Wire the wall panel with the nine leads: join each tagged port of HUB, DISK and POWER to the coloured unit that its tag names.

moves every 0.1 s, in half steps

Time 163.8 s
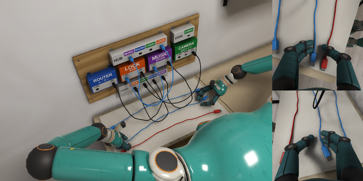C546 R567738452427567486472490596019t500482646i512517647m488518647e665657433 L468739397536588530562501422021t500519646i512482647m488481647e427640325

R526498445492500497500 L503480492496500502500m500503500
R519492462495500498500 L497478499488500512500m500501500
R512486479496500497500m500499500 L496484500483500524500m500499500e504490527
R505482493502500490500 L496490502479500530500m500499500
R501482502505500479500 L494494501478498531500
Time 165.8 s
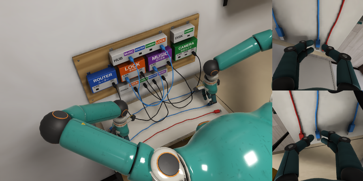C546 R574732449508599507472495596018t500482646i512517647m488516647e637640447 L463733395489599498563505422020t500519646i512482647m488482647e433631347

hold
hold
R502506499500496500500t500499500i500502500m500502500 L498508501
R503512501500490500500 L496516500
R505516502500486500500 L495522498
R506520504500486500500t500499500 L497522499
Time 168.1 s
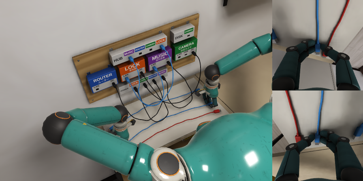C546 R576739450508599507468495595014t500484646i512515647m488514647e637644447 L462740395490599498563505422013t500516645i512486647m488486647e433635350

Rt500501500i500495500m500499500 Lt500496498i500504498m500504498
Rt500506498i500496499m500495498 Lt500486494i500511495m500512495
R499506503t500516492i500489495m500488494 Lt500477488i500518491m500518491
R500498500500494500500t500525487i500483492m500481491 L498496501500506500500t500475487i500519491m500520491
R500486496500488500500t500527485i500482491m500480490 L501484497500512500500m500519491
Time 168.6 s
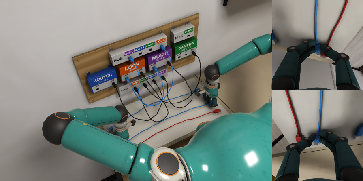C546 R576739450508599507469496595008t500486645i512512646m488511647e637644447 L463740394490599497562504422008t500513644i512488646m488488646e432635349

R507470474502480499500t500523488i500484492m500481491 L515470477501522502500t500479489i500516493m500517492
R515460454503472501500t500518492i500488495m500485494 L528460457501528502500t500484493i500512495m500514494e497474468
R510456457501466502500 L537448466500534500500
R497456472500464500500 L540438487500536500500
R488458488500462500500 L541434506502538499500
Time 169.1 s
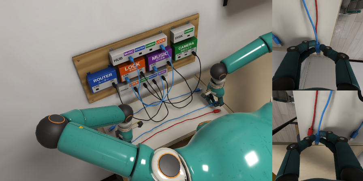C546 R578729441505599510444495583007t500487645i512511646m488512647e642639444 L470728388489599501538505408007t500513644i512489646m488488646e432629342

R481454503501462502500e504470491 L538430519502538499500
R480452505499462503500 L538428523500538500500e518460505
R478454509500462500500 L539428525500538500500e520462508
R476456514500462500500 L538428528502538499500e518466505
R475460517501462502500 L537430529501538497500e515472504
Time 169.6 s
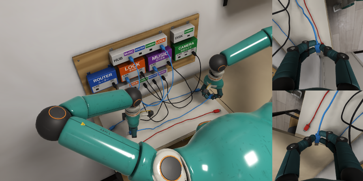C546 R572717443500599511418493557007t500487645i512511646m488512647e642632442 L480709394491599506503506400007t500513644i512489646m488488646e437619343

R477460521501462502500 L533428530502538499500e518470505
R475460521501462502500 L533428530502538499500e519472506
R474462524501462502500 L535430534502538499500e519474511
R474464524501462502500 L535434539502538499500e521478519
R475464526501462502500 L536438545502538499500e524480526
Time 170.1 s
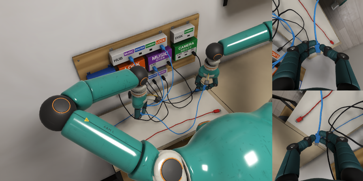C546 R565706449494599511404491525007t500487645i512511646m488512647e641629441 L490689403495599510468508406007t500513644i512489646m488488646e442612345

R474466529501460502500 L537444551502540499500e525482532
R475468530501460502500 L537450556502540499500
R475466530501462502500 L537454560502538499500
R475470530501462502500 L537462564502538499500
R474470533501462502500 L535464570504538498500
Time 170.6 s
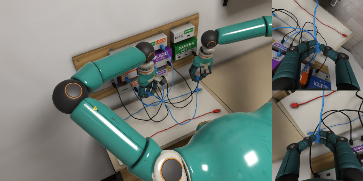C546 R559697456489599509401490493007t500487645i512511646m488512647e639628442 L499677417499599512439509421007t500513644i512489646m488488646e450609356

R474472533501462502500 L531466572504538500500
R474472533503462501500 L529464573503538501500e538500550
R471470537503462501500 L528464573502538499500e541502551
R472470538501462502500 L526464574502538499500e541508551
R470474544501470502500 L524466575504538500500t500482492i500513495m500515494e546508551
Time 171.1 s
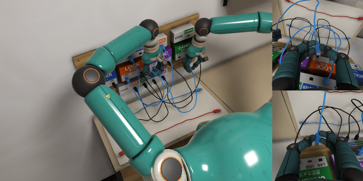C546 R550688466484599505411488455007t500487645i512511646m488512647e632628444 L508666439505599513414511451007t500513644i512489646m488488646e460610371

R473482545501480502500 L520466575504536500500t500484492i500512495m500514494
R479488535501490502500 L515468575502528499500
R490498521 L508474570502518499500t500484492i500513495
R497502508 L501484551503510501500t500481491i500515494m500516493
L493494530t500482491i500514494
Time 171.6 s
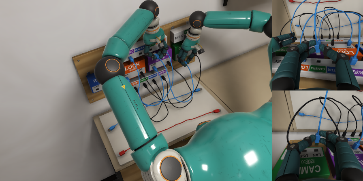C546 R546686474483598504416488447007t500487645i512511646m488512647e627629446 L512659457509599513405512472007t500512644i512488646m488488646e473614383

L494500514t500484493i500513495m500514494
L497500504
hold
hold
hold
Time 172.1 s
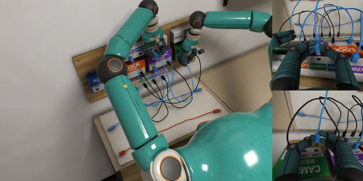C546 R546686474483598504416488447007t500487645i512511646m488512647e627629446 L511659459508599513405512472007t500513645i512488646m488488646e474615384

hold
hold
hold
hold
hold
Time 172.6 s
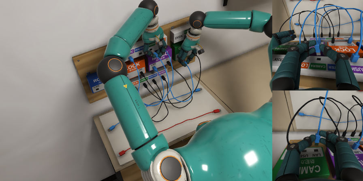C546 R546686474483598504416488447007t500487645i512511646m488512647e627629446 L511659459508599514405512472007t500513645i512488646m488488646e474615384

hold
hold
R496498509501494497500 L496500511496504500500
R494498519501490497500 L492500520493508499500
R492500524501490497500 L489502523491508500500
R492500524501490497500 L490502521494508501500
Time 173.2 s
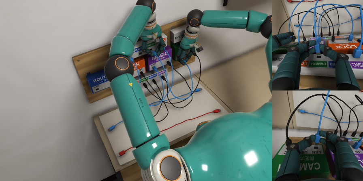C546 R544686478485599504420490442007t500487645i512511646m488512647e624630447 L509659462509599508404511476007t500513645i512488646m488488646e479617388

R493498517 L495502516
R495496512 L495500512
R494498510 L494500510
R495498512503502501500 L492500511500498500500
R496498513 L490500512
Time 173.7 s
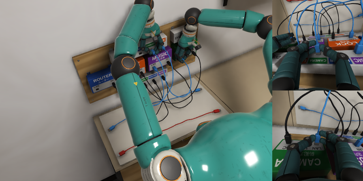C546 R543685481485599504420490441007t500487645i512512646m488512647e621631447 L508659465509599507403511477007t500513645i512488646m488488646e483619391

R494498519t500519491i500486494m500483493 L487502515503498501500t500481491i500515494m500517493
R493498521502502504500t500522489i500484493m500481491e489496501 L487504518t500479489i500517492m500519491
R492498524t500524487i500482491m500479490 L484502521503496501500t500477487i500519491m500521490
R491498527504502503500t500525486i500481491m500478489 L482504522t500477487
R492498529 L481506521
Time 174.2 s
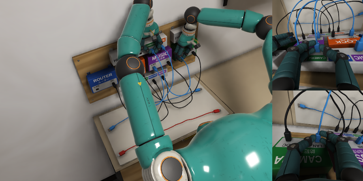C546 R542685483484599504420490441007t500488645i512512646m488512647e619631448 L507659467509599508403511476007t500512644i512488646m488488647e486621392

R494498519 L487504513
R496500511503500501500 L494502510501498502500
R499502503499500498500 L500502504498500501500
R500502496498498496500 L504500500497502499500
R500502496 L504500498
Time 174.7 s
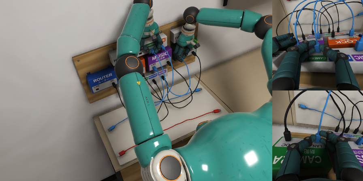C546 R542685483486599503421490440007t500488645i512512646m488512647e619631448 L507659467509599506403511477007t500512644i512488646m488488647e486621393

L504500498
hold
Lt500479489i500517492m500519491
Lt500477487i500519491m500521490
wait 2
R501502497t500524487m500479490 L502500499t500478488m500520491
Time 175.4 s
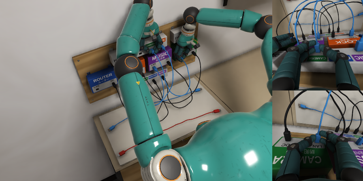C546 R542685483485599504421491440007t500488645i512512646m488512647e619631448 L507659467509599507403511477007t500512644i512488646m488488647e486620392

R499502498t500516492i500488495m500486494 L500498500t500485493i500512495m500514494
R500500500t500503498i500499499m500498498 Lt500498499i500501499m500502498
R501498497t500494500i500506500m500505499 L499494498t500506501i500494500m500495500
R506488490t500493501i500506501m500506500 L502484490t500507501i500493500m500494500
R513476480t500493501i500506501m500506500 L505474478t500507501i500494500m500494500
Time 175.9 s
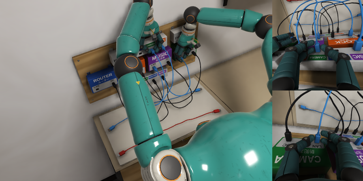C546 R543684481486599503421491440017t500482645i512517646m488516646e619630447 L507657466509599507403511477017t500517645i512483646m488483646e485620392

R525470461498504501500t500496500i500503500m500504500 L508472454500498500500t500504501i500497501m500497500
R537474444495508503500t500499500i500501500m500501500e553476485 L506476432499492498500t500501500m500499500e432458449
R546482448490516503500t500501500e558484482 L484492423497482495500e419464435
R548492463485524505500e555496486 L463506425496472491500i500501500e413480434
R548510476480530505500 L449522434494466487500m500501500e413500438
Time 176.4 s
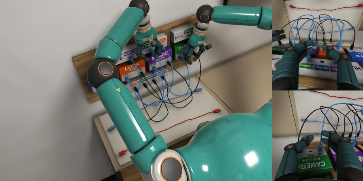C546 R553680470483599498415485450021t500481645i512518647m488518647e632627444 L505654449512599507407513465021t500520645i512481647m488481646e468612379

R545502487480532505500 L446510442496464487500e423500435
R546506488479532506500 L446514444494464487500e434504439
R547510490479532506500 L445520447493464490500e440508438
R545510496480532505500 L445518452495464489500e445510438
R543516501480532505500 L444524454495464489500e447516439
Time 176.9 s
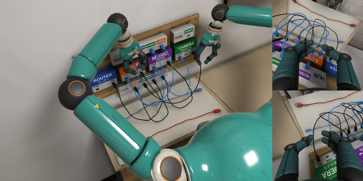C546 R566681467474596485405472485020t500481645i512518647m488518647e646629439 L488659433521597509429521433020t500519645i512482647m488482646e449613361

R540524505480532505500 L444536459494464487500e454518443
R538526508480532505500 L446540464495464489500
R534532510480532505500 L450546467495464489500
R529536513480532505500 L451550469495464489500
R523538515480532505500 L448552472495464489500
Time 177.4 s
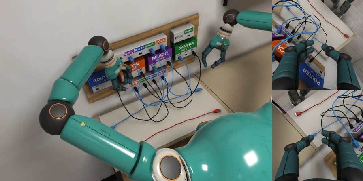C546 R574689469465591478407468516020t500481645i512518647m488518647e655634436 L476669425527596512455523414020t500519645i512482647m488482646e438619346

R517540516481532507500 L447552475495464489500
R512544516481532507500 L447552475495464489500
R509546513480532505500 L448552477495464489500
R506546513480532505500 L450554480495464489500e484520459
R504544512480532505500 L451556482496464488500e488518466
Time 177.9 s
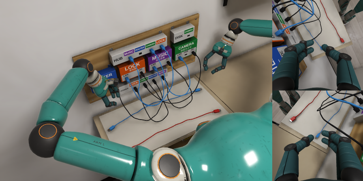C546 R577700473452584474419469549020t500481645i512518647m488518647e658639436 L462684418531593517489521403020t500519645i512482647m488482646e432626334

R503544510480532505500 L454560487496464488500
R501546511481532507500 L457564490495464489500
R501546511481532507500 L462566496495464489500
R500546509480532505500 L467568501496464491500
R497546508482532504500e503514501 L472572503496464491500
